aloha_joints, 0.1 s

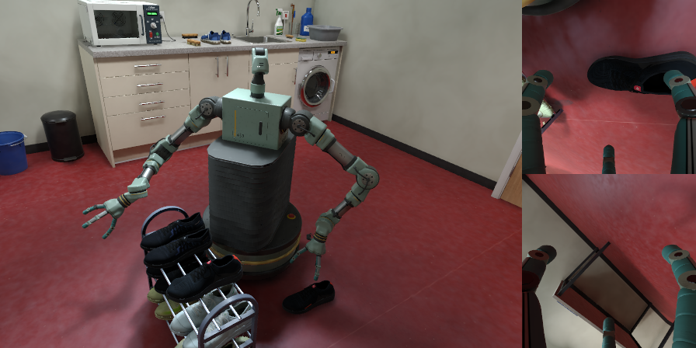R joints 9 46 -24 87 148 62 135, 535 -554 401, 68 -55 -49, 48 83 -28, 142, tips 0 -79 147, 69 40 147, -69 40 146. L joints 5 64 -78 99 1 -29 73, 211 365 203, 31 -16 -94, -85 40 -35, 142, tips 0 82 147, 71 -41 146, -71 -41 146. Torso joints 18. Base. Camera 1397 479 1336, -83 -27 -48, -33 94 6
[0.079, 1.124, -1.365, 1.729, 0.024, -0.506, 1.276, 1.00, 0.000, 0.082, 0.147, 0.071, -0.041, 0.146, -0.071, -0.041, 0.146, 0.152, 0.799, -0.412, 1.524, 2.584, 1.089, 2.359, 1.00, 0.000, -0.079, 0.147, 0.069, 0.040, 0.147, -0.069, 0.040, 0.146, 0.018, 0.000, 0.000, 0.000]

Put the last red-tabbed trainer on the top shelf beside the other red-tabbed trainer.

[-0.141, 1.101, -1.227, 1.655, -0.205, -0.452, 1.399, 1.00, 0.000, 0.082, 0.147, 0.071, -0.041, 0.146, -0.071, -0.041, 0.146, 0.153, 0.798, -0.412, 1.523, 2.584, 1.089, 2.358, 1.00, 0.000, -0.079, 0.146, 0.069, 0.039, 0.147, -0.069, 0.040, 0.146, 0.018, 0.000, 0.000, 0.000]
